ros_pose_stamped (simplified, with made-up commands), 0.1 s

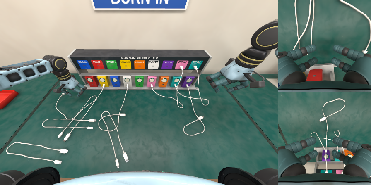R 403 -352 211, 0 0 -100, 0 100 0, 34, tips 19 -25 110, 19 25 110, -19 25 109, -19 -25 109. L 495 393 56, -8 0 -100, 15 99 -1, 34, tips 19 25 110, 19 -25 110, -19 -25 110, -19 25 110. Base. Head 0 50. Camera 130 0 521, 64 0 -77, 0 -100 0
right_pose: {position: {x: 0.4033, y: -0.3520, z: 0.2114}, orientation: {x: 0.001, y: -1.000, z: -0.001, w: 0.000}}
right_gripper: {position: 0.0339}
right_thumb: {thumb_x: 0.0186, thumb_y: -0.0251, thumb_z: 0.1097}
right_index: {index_x: 0.0186, index_y: 0.0250, index_z: 0.1095}
right_middle: {middle_x: -0.0186, middle_y: 0.0250, middle_z: 0.1093}
right_ring: {ring_x: -0.0186, ring_y: -0.0249, ring_z: 0.1091}
left_pose: {position: {x: 0.4953, y: 0.3927, z: 0.0561}, orientation: {x: -0.075, y: -0.996, z: 0.002, w: 0.041}}
left_gripper: {position: 0.0338}
left_thumb: {thumb_x: 0.0186, thumb_y: 0.0249, thumb_z: 0.1095}
left_index: {index_x: 0.0186, index_y: -0.0251, index_z: 0.1095}
left_middle: {middle_x: -0.0186, middle_y: -0.0252, middle_z: 0.1095}
left_ring: {ring_x: -0.0186, ring_y: 0.0245, ring_z: 0.1096}
base: {forward: 0.0000, left: 0.0000, turn_left: 0.000}
head: {pan: 0.001, tilt: 0.874}

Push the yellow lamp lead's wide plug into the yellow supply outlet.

right_pose: {position: {x: 0.4030, y: -0.3519, z: 0.2114}, orientation: {x: 0.000, y: -1.000, z: -0.001, w: 0.000}}
right_thumb: {thumb_x: 0.0186, thumb_y: -0.0254, thumb_z: 0.1098}
right_index: {index_x: 0.0186, index_y: 0.0253, index_z: 0.1097}
right_middle: {middle_x: -0.0186, middle_y: 0.0252, middle_z: 0.1094}
right_ring: {ring_x: -0.0186, ring_y: -0.0257, ring_z: 0.1090}
left_pose: {position: {x: 0.5003, y: 0.4681, z: 0.0561}, orientation: {x: -0.109, y: -0.993, z: -0.004, w: 0.038}}
left_gripper: {position: 0.0340}
left_thumb: {thumb_x: 0.0186, thumb_y: 0.0244, thumb_z: 0.1096}
left_index: {index_x: 0.0186, index_y: -0.0252, index_z: 0.1093}
left_middle: {middle_x: -0.0186, middle_y: -0.0250, middle_z: 0.1094}
left_ring: {ring_x: -0.0186, ring_y: 0.0247, ring_z: 0.1099}
base: {forward: 0.0003, left: 0.0000, turn_left: 0.000}
head: {pan: 0.000, tilt: 0.873}
